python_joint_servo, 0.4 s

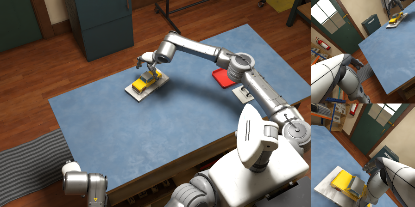R joints 87 24 -68 48 -110 59 -152, 809 35 104, 0 0 -100, 96 29 0, 104, tips 9 -9 133, 26 112 135, 6 112 135, -11 43 71. L joints -32 70 48 137 76 -78 24, 386 540 150, 0 0 -100, -100 0 0, 104, tips 9 10 133, 26 -112 135, 7 -113 135, -11 -43 71. Torso joints 655. Base. Camera -300 551 1477, 53 -27 -80, -45 -89 0
right.servo_j([1.511, 0.419, -1.189, 0.840, -1.923, 1.025, -2.656])
right.gripper.move(0.104)
right.move_thumb(0.009, -0.009, 0.133)
right.move_index(0.026, 0.112, 0.135)
right.move_middle(0.006, 0.112, 0.135)
right.move_ring(-0.011, 0.043, 0.071)
left.servo_j([-0.556, 1.219, 0.834, 2.392, 1.324, -1.364, 0.426])
left.gripper.move(0.104)
left.move_thumb(0.009, 0.010, 0.133)
left.move_index(0.026, -0.112, 0.135)
left.move_middle(0.007, -0.113, 0.135)
left.move_ring(-0.011, -0.043, 0.071)
torso.move(0.655)
base.move(0.000, 0.000, 0.000)

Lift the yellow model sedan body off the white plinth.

right.servo_j([1.466, 0.392, -1.209, 0.818, -1.943, 0.970, -2.657])
right.gripper.move(0.076)
right.move_thumb(0.012, 0.007, 0.134)
right.move_index(0.026, 0.096, 0.135)
right.move_middle(0.006, 0.096, 0.135)
